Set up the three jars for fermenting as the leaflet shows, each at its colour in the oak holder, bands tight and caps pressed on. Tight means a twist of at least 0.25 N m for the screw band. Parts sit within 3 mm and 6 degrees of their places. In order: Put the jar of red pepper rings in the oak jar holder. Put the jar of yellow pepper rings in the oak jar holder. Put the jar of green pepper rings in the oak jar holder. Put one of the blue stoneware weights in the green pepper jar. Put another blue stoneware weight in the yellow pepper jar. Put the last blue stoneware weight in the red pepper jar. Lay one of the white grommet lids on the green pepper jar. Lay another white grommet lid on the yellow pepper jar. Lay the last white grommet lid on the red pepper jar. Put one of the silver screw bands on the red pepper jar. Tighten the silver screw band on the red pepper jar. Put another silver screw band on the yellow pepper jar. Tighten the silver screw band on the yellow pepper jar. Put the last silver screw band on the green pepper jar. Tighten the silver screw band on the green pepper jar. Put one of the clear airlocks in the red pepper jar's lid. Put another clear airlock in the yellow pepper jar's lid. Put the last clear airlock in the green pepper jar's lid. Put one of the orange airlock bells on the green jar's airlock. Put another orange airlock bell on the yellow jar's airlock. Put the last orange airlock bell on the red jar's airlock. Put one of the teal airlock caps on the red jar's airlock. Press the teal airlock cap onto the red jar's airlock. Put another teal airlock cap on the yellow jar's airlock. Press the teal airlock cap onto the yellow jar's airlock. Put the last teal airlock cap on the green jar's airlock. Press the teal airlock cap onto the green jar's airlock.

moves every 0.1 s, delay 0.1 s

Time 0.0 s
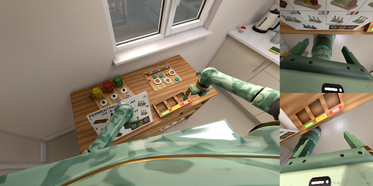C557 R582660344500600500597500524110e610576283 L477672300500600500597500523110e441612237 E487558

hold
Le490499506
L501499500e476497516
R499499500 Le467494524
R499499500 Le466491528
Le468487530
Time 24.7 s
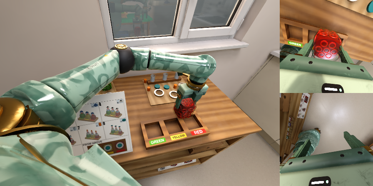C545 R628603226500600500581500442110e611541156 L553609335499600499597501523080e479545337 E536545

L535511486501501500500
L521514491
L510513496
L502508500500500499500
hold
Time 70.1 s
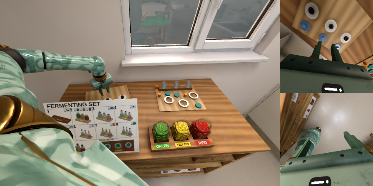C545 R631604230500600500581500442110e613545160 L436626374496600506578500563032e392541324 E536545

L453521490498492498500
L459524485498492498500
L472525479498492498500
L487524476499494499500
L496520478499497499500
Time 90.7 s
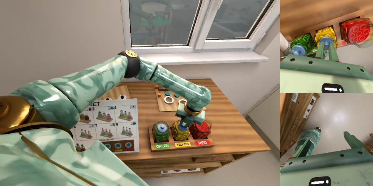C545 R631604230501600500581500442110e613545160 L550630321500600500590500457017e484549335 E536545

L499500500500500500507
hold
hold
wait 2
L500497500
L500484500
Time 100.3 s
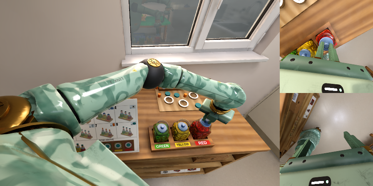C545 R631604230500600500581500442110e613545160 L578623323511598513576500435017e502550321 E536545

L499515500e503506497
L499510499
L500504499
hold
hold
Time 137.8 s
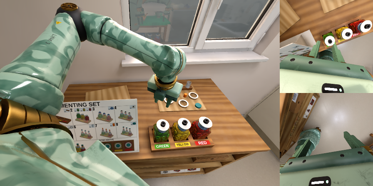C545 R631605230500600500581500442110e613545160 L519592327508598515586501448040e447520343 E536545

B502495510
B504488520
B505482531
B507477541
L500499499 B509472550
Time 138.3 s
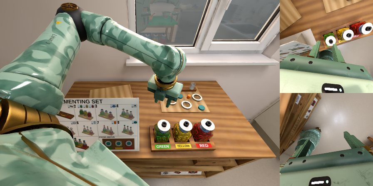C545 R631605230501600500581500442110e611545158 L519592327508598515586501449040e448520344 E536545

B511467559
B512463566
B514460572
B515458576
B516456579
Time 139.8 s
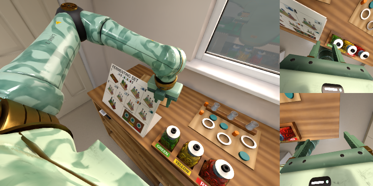C545 R631605230500600500581500442110e610545159 L518591327508598515586501449040e448520345 E536545

B503489520
B502495509
B499497506
B496494511
B493489521
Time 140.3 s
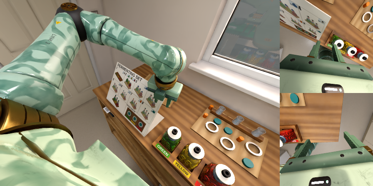C545 R631604230500600500581500442110e613545159 L518592327508599515586501449040e448520343 E536545

B490484531
B487480541
B484475549
B482471556
B480468562
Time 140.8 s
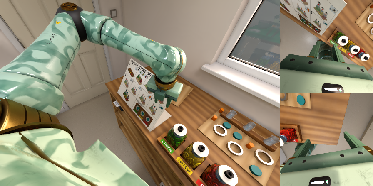C545 R631604230501600500581500442110e611545159 L519592327508599515586501449040e450520345 E536545

B479465568
B478463572
B477461575
B477461576
B477461576
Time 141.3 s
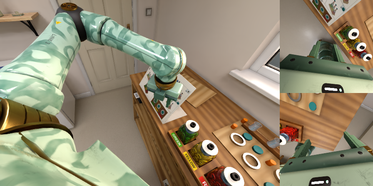C545 R631604230500600500581500442110e610545158 L519591327508598515586501449040e450520347 E536545

B477461575
B477462573
B479465569
B480467564
B482470558
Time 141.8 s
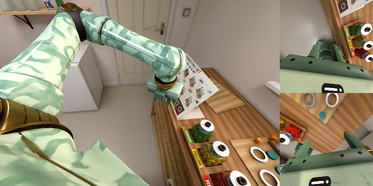C545 R631604230500600500581500442110e611545159 L518591327508598515586501448040e450520347 E536545

B484474551
B487479542
B489483533
B492488524
B495493515
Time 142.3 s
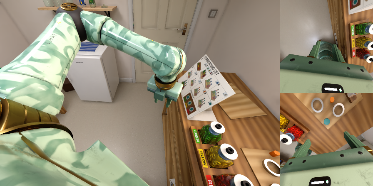C545 R631605230500600500581500442110e612545160 L518591327508598515586501449040e448520345 E536545

hold
hold
hold
hold
hold
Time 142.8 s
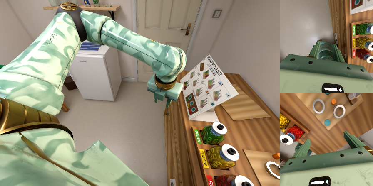C545 R631604230501600500581500442110e613545160 L518591327508598515586501449040e447520343 E536545

R500501499 L500500499
R500505500e500505500 L500505500e501503500
R500512500e501512501 L500513500e501509501
R500519501e501518501 L500520500e502516502
R500524501e501520501 L500524501e502520503
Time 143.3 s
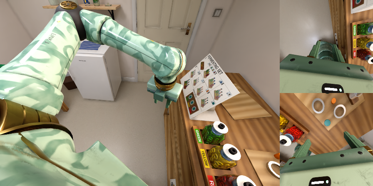C545 R631605229500600500581500442110e613544159 L518592326508598515586501448040e447518343 E536545

R500527500e501519501 L500527501e503521504
R500522499e501516501 L499523500e503519503
R500519499500500500500e501515501 L499519499e502517503
R499517500e502514501 L500517499e502516503
R499519500e502515501 L500519500e503518503
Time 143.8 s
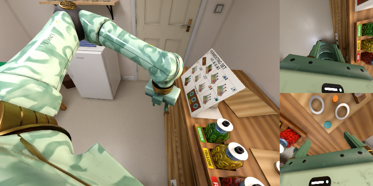C545 R629607227500600500581500442110e611543157 L516594324508598515586501448040e447518342 E536545

R500521500e502516501 L500521500e503519504
R500523499e502516501 L500523500e503520504
R500521500e501514501 L499522499e503519504
R499519500e501512501 L499518500e502517504
R499513499e501508500 L499513500e502512502
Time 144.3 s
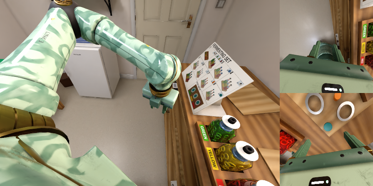C545 R626606223500600500581500442110e609539154 L514593320508598515586501449040e446516341 E536545

R500506499e500502500
Re500499500 Le501499499
R500499499
L499502499
hold
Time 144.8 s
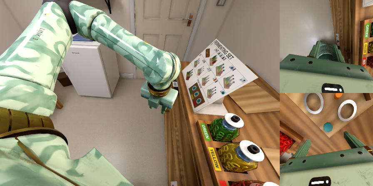C545 R625604222500600500581500442110e609536152 L512591319508598515586501449040e445514340 E536545

hold
E490500
E469500
E438500
E406500
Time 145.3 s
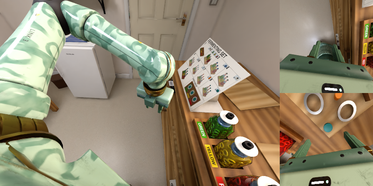C545 R625604231500600500585500447110e614536160 L506591320507598516589501454040e438514336 E532545

E377500
E357500
E347500
L500500499 E347500
E358500
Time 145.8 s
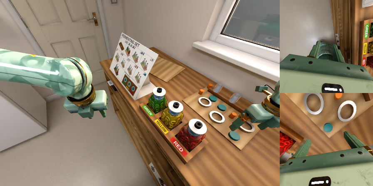C545 R596604314500600500599500513110e631536252 L447591307496598517598501521040e384514276 E493545

E378500
E407500
E442500
hold
hold
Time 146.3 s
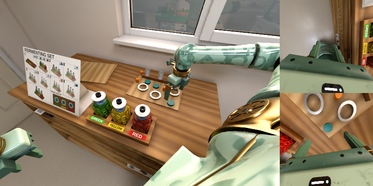C545 R538604354500600500578500563110e600536320 L415591271488598512572501569040e377514212 E461545

hold
hold
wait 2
R504500510500482500478
R509500520500464500500
R511501525500456500500
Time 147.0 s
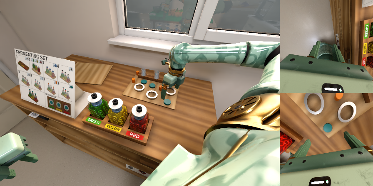C545 R535604357500600500569500572108e598536323 L414591269487598512571501571040e377514209 E460545

R511501525500456500500
R511500524500456501500
R511500525501456500500
R511501525501456500500
R511501524500456500500
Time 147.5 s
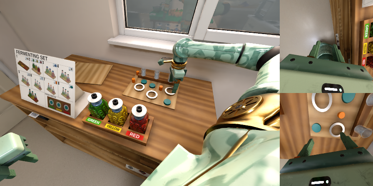C545 R541604370499600500496500600088e597541324 L414591269487598512571501571040e377514209 E460545

R510501522500459500500
R508500519501465500500
R505500511501479500500
hold
hold
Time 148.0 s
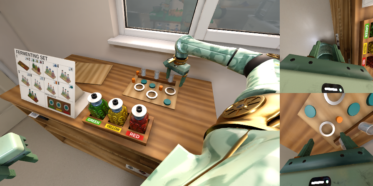C545 R546605381500600499436500577088e594548326 L414591269487598512571501571040e377514209 E460545

hold
hold
hold
hold
R499511500
R498522500
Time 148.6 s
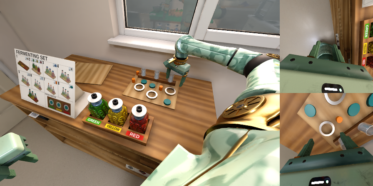C545 R546605381500600500436500577088e594548326 L414591269487598512571501571040e377514209 E460545

R498530499
R498532499
R498530499
R498525500
R499519500
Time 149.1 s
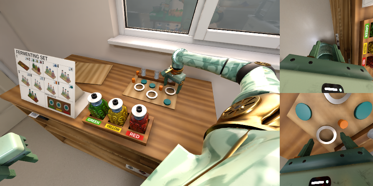C545 R545621381500600500436500577088e592555327 L414591269487598512571501571040e377514209 E460545

R500514499
R501507499
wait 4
R500499500
hold
hold
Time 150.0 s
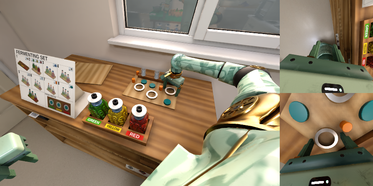C545 R544626381500600500436500577088e591558326 L414591269487598512571501571040e377514209 E460545

R500499499500500500470
hold
hold
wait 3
R498484497500498500500
R495469494500493500500
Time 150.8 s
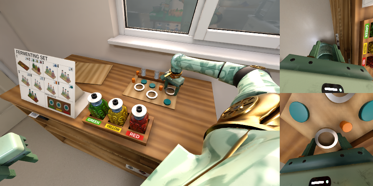C545 R544626381500600500436500577070e591558326 L414591269487598512571501571040e377514209 E460545

R489462487500479500500
R482465479500464500500
R477470473500457500500
R475475470499456500500
R474478468499456500500
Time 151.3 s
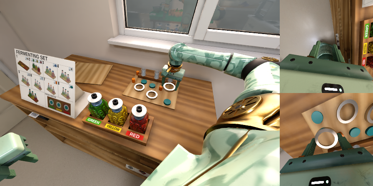C545 R537609372500600501408500540070e593550326 L414591269487598512571501571040e377514209 E460545

R472480467499456500500
R472481467499456500500
R472482467499456501500
R472481466499456501500
R472481466499457500500
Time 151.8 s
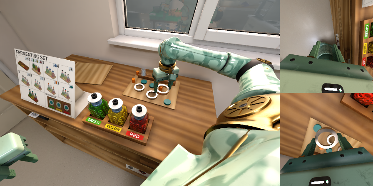C545 R523599355500600500408500461070e590553329 L414591269487598512571501571040e377514209 E460545

R472481467499457500500
R472481467499456500500e472503516
R472481467499456500500e472493517
R472481467499457500500e471486518
R472482467499457501500e469483517
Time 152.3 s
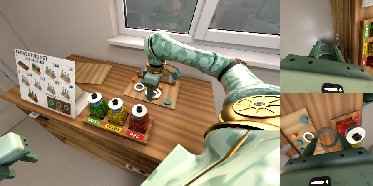C545 R508589338501600500466501406070e576556337 L414591269487598512571501571040e377514209 E460545

R472484467499458501500e467482516
R473491468499461500500e464487513
R476499471499467500500e468494510
R485510481499480501500e481504504
R494516492e493512499
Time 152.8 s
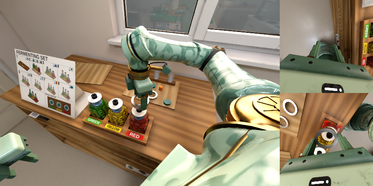C545 R494583321501600501538500407070e558549344 L414591269487598512571501571040e377514209 E460545

R499512498
hold
hold
hold
hold
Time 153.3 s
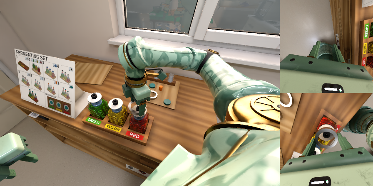C545 R492587319500600500543500410070e557552344 L414591269487598512571501571040e377514209 E460545

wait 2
R503500500
R506501500
R506501500
R503501500
R501508500
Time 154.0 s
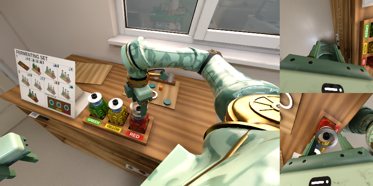C545 R494588319500600500543500410070e559552344 L414591269487598512571501571040e377514209 E460545

R500515500
R501515499
R501511499500504500500
R500506500501522500500
R500504500500543499500
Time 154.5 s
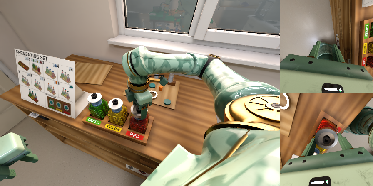C545 R494593319500600501541501409070e560556343 L414591269487598512571501571040e377514209 E460545

R500504500500554499500
R500504500500556500500
R500504500500556500500
R500504500500556499500
R500504500500557500500
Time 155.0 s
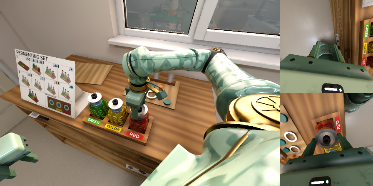C545 R494594320500600500453500412070e561550344 L414591269487598512571501571040e377514209 E460545

R500504500500557500500
R500504500500556499500
R500504500500556499500
R500504500500556499500
R500504500500556499500
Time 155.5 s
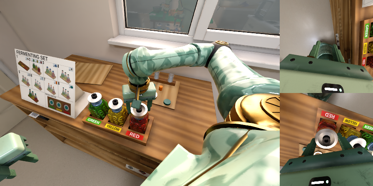C545 R494594320500600500400500494070e562544344 L414591269487598512571501571040e377514209 E460545

R500504501500556499500
R500504501500557499500
R500504501500557499500
R500504501500556499500
R500504501500556499500
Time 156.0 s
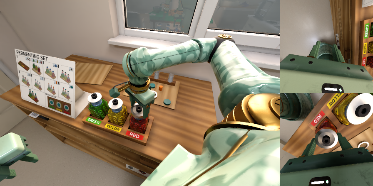C545 R494594320499600500444499583070e562539344 L414591269487598512571501571040e377514209 E460545

R500504500500557499500
R500504501500557499500
R501504501500556499500
R501504500500556499500
R501504500500556500500
